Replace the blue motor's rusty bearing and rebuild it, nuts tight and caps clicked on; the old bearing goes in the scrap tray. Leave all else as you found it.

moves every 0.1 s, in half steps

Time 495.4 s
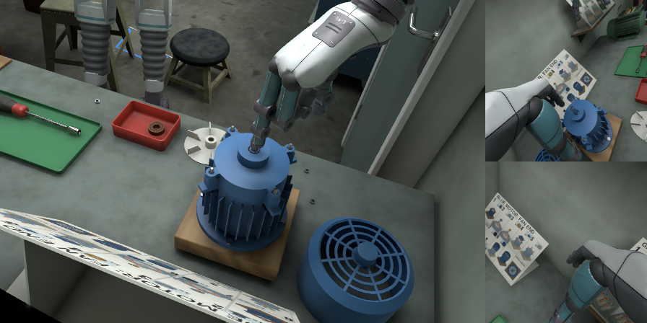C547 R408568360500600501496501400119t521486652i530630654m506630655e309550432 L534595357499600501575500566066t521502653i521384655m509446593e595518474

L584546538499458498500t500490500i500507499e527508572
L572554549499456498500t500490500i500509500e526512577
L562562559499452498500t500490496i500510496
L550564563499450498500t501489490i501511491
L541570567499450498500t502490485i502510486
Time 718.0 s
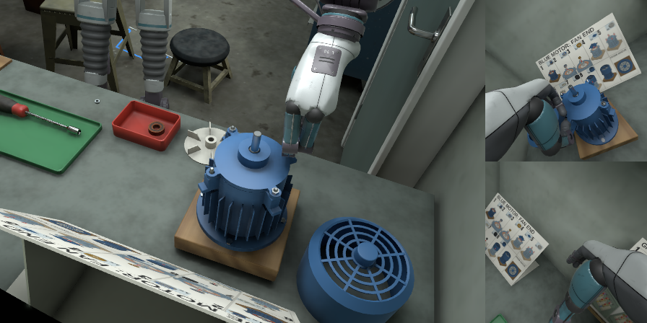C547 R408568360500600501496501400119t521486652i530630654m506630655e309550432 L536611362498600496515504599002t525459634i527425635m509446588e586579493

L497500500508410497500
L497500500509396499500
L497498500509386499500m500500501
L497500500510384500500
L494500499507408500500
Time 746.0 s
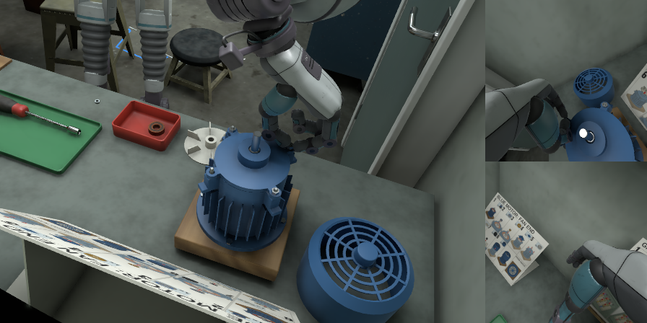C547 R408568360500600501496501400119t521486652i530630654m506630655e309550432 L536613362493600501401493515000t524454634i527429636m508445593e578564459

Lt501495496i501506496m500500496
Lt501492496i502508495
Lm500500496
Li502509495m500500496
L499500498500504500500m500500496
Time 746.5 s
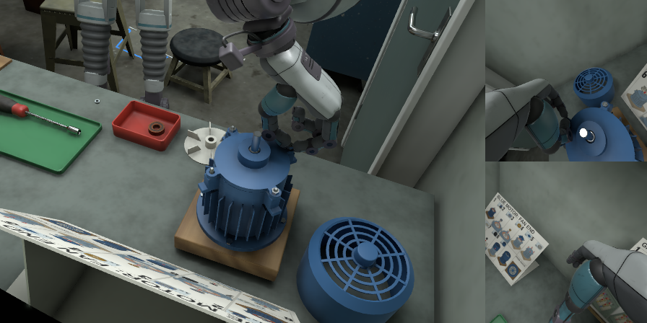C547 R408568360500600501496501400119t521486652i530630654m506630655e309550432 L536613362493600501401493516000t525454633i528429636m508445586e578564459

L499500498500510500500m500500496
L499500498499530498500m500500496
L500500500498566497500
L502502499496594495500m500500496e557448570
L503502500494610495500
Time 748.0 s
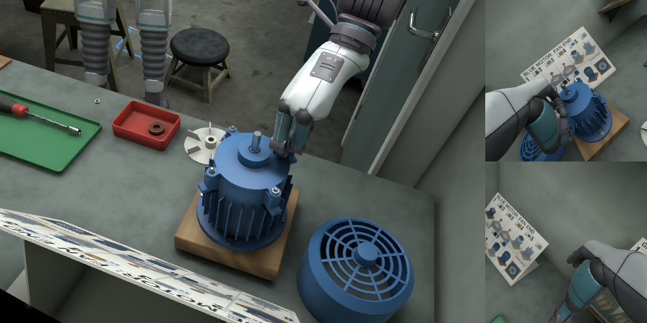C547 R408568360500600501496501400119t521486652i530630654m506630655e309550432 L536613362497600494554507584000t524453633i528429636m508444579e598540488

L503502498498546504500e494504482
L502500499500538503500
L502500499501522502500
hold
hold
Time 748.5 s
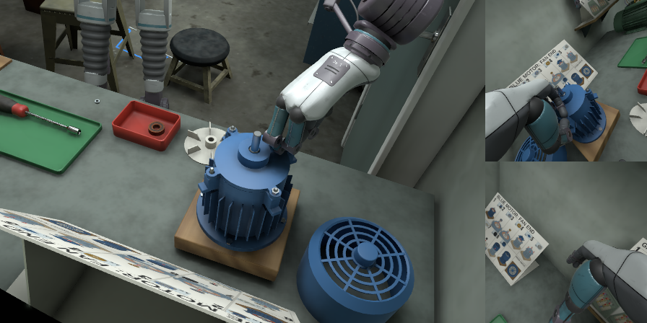C547 R408568360500600501496501400119t521486652i530630654m506630655e309550432 L536613362494600494571508570000t524453633i528429636m508444579e597542485

hold
Lt501496499i500505498
Lt501500500i500501500
Lt500501500i500499500
hold
Lt500502500i500498500
Lt500502500i500498500
Lt500502500i500497500
Li500497500
Lt500501500i500497500
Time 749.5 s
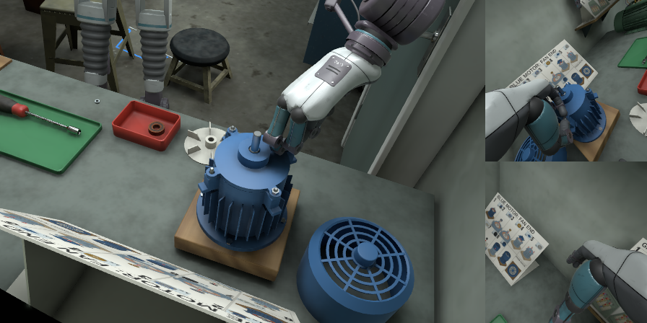C547 R408568360500600501496501400119t521486652i530630654m506630655e309550432 L536613362494600494571508570001t524456633i528426636m508444579e597542485

Li500497500
L500502500500496500500
L499502498500490500500
L497500500502478499500i499498501
L498496501502462496500
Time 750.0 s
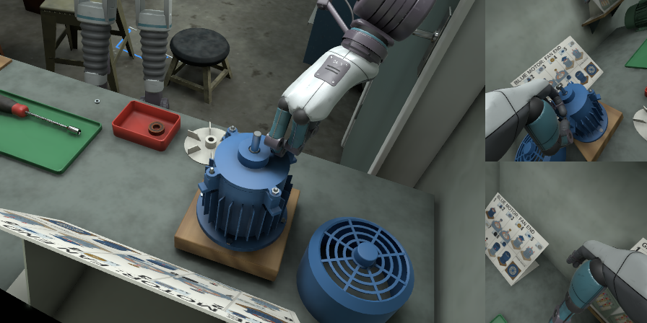C547 R408568360500600501496501400119t521486652i530630654m506630655e309550432 L536613361495600495562508578002t524457633i527424636m508444579e598541486

L500494503502450496500
L500494503502446499500i500501500m500501506
L498496501502444499500t500501500m500502509
L500498500503442498500i500502499m500502509
L499498498503442498500m500500507
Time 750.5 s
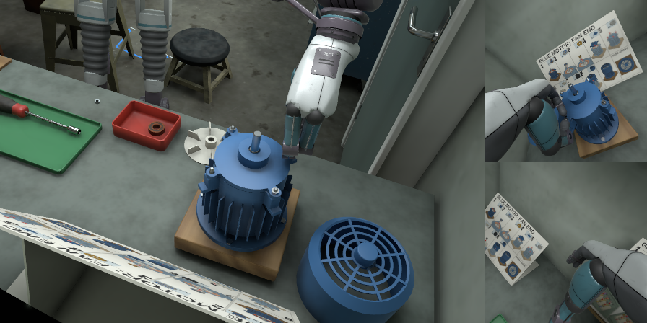C547 R408568360500600501496501400119t521486652i530630654m506630655e309550432 L536612362498600496515504599001t524457633i527425636m508446588e599539488

L499500498502440496500m500499505
L500500500503428498500
L500500500507414500500m500500502
L497500500508402501500
L497502500510390500500
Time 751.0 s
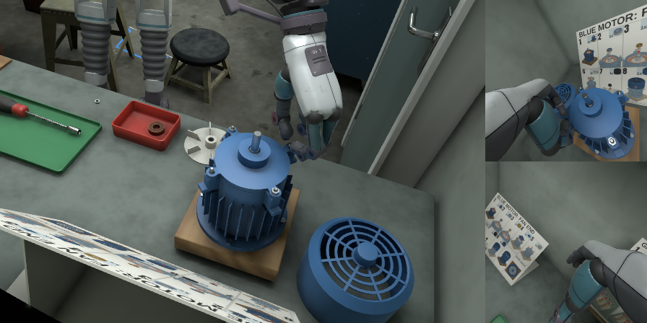C547 R408568360500600501496501400119t521486652i530630654m506630655e309550432 L536612362497600500442498581002t524458633i527425635m508446593e593548479

L499502498510388500500
L496504498508402501500
L496504501506420501500e448542434
L497506502504442499500
L500504503503462498500
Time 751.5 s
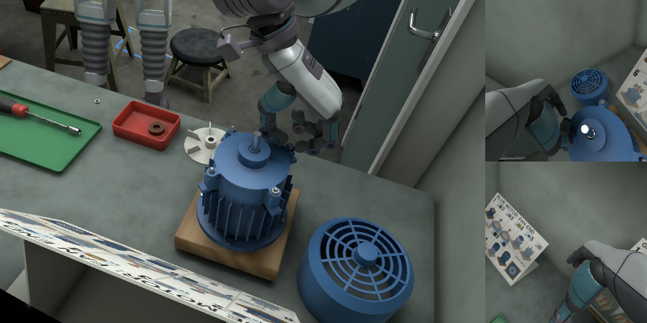C547 R408568360500600501496501400119t521486652i530630654m506630655e309550432 L535613362492600500402492520002t524458633i527425635m508446593e580562461

L501504502503482498500
hold
hold
hold
L500500500t500498500i500502500
Lt500495500i500505500
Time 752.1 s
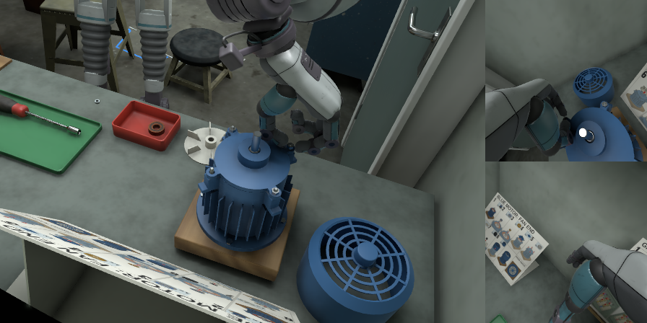C547 R408568360500600501496501400119t521486652i530630654m506630655e309550432 L535613362493600501401493515001t524457633i527426635m508446593e578563459

hold
Lt500496500i500505500
Lt500501500i500499500
Lt501499498i501503498
Lt501496497i501506496m500500496
Lt501493497i502508496
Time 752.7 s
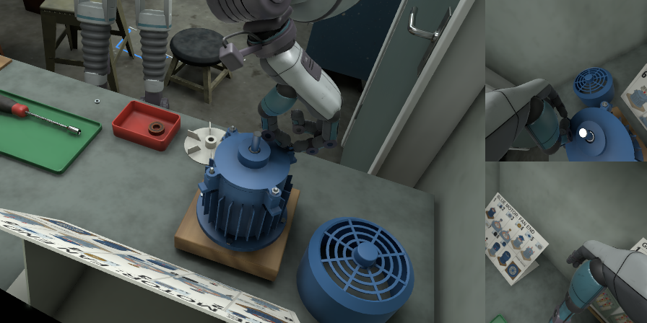C547 R408568360500600501496501400119t521486652i530630654m506630655e309550432 L535613362493600501401493515000t524454633i527429635m508446592e578563459

Lt501493497m500500496
Lm500500496
L499500498500502500500i501508496m500500496
L499500498500508500500m500500496
L499500498499528498500m500500496
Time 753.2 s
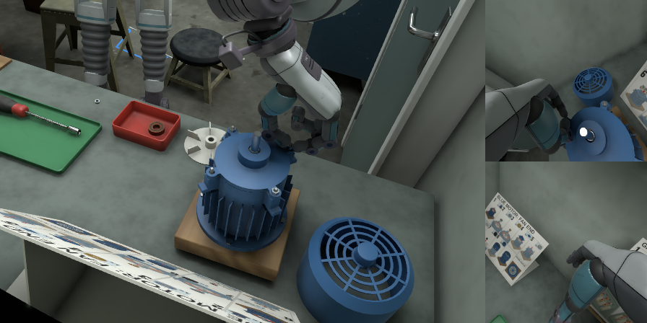C547 R408568360500600501496501400119t521486652i530630654m506630655e309550432 L535613362493600501402493518000t525454633i528429636m508446585e579563460

L502500499498562497500
L502502499496592495500m500500496e555450566
L503502500494610495500
L503500500492614496500
L504502502492606499500t501492496m500498498
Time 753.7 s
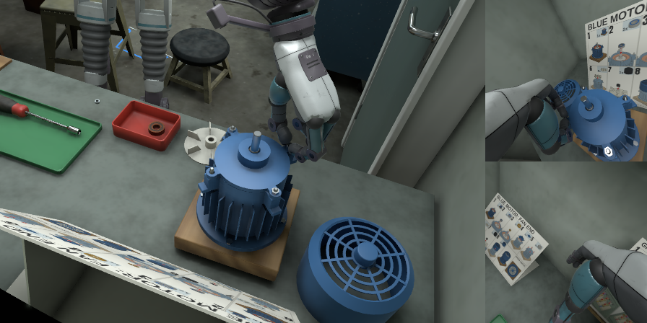C547 R408568360500600501496501400119t521486652i530630654m506630655e309550432 L536613362501600501447499585000t524454633i528429635m509446580e592551476

L504502502491598501500
L504502502492584503500
L504502502494568505500e519456533
L504502502495560504500
L504502499495558504500
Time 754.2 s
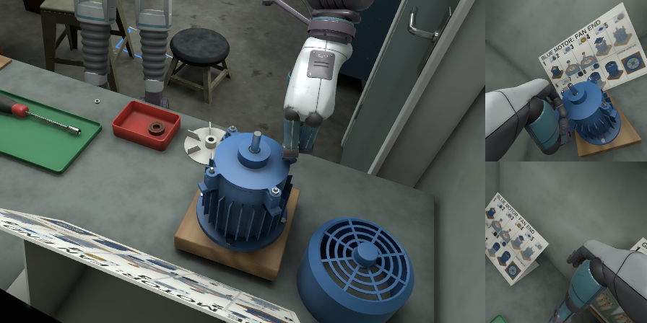C547 R408568360500600501496501400119t521486652i530630654m506630655e309550432 L536613362500600495519505598000t524454633i527429636m508444578e598540488

L504502499495556504500
L504502499498554504500
L504502499500552503500
L504500499500548503500
L503500498500540503500
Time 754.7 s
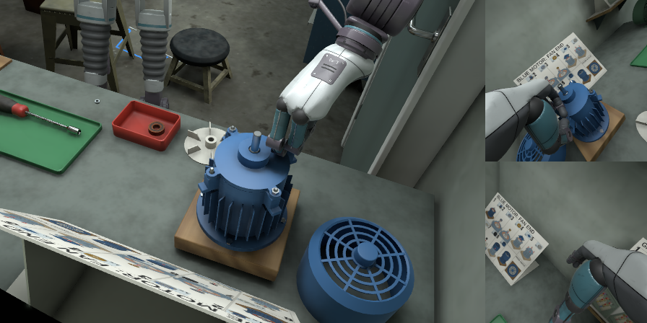C547 R408568360500600501496501400119t521486652i530630654m506630655e309550432 L536613362496600494564507577000t524453632i527429636m508444578e598540486

L503500498500524503500
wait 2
Lt501495497i501507496
Lt500498499i500503499
Lt500501500i500499500
hold
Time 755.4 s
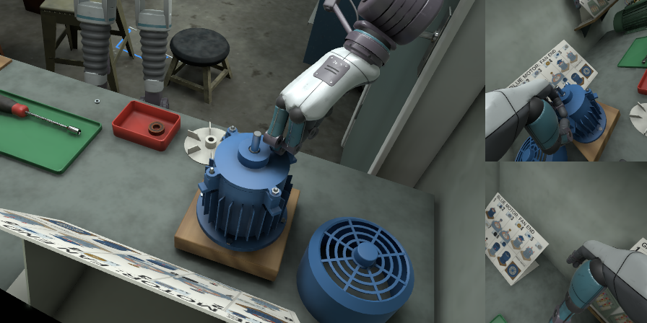C547 R408568360500600501496501400119t521486652i530630654m506630655e309550432 L536613361494600494572508569000t524454633i527429636m508444578e597542485

Lt500501500i500498500
Lt500502500
Lt500502500i500498500
Lt500502500
Lm500501503
L498500501500494500500i500498500
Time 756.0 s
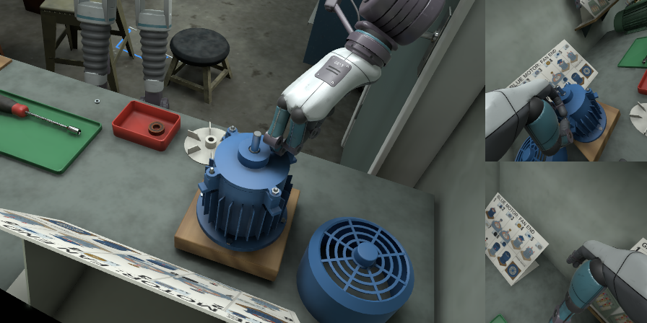C547 R408568360500600501496501400119t521486652i530630654m506630655e309550432 L536613361494600494571508570001t524456632i527426636m508444579e597542485

L498500501500486500500
L498498501502470499500i499498500
L498496501503456498500
L501494502502448499500i499500500m500501503
L501494502500446497500t500501501i500501500m500501507
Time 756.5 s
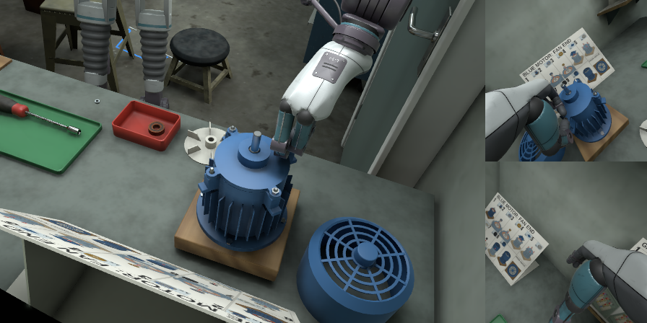C547 R408568360500600501496501400119t521486652i530630654m506630655e309550432 L536612362496600495547506588002t524457632i526424636m508445582e598539488

L498496501502444496500m500501509
L497498500503442498500m500500507
L499500498503440498500m500500503
L499500498503436498500m500500502
L498502501506424498500m500500502
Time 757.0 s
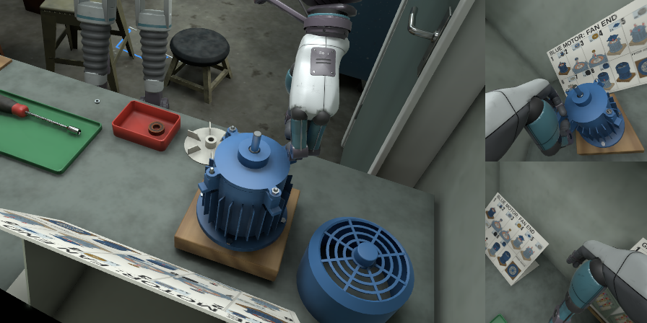C547 R408568360500600501496501400119t521486652i530630654m506630655e309550432 L536612362499600497493503600002t524458633i527425636m508446591e597542486

L498500501507410500500
L497500500508396501500e459552423
L499500498508388501500
L497502500508394501500
L496504501508408501500
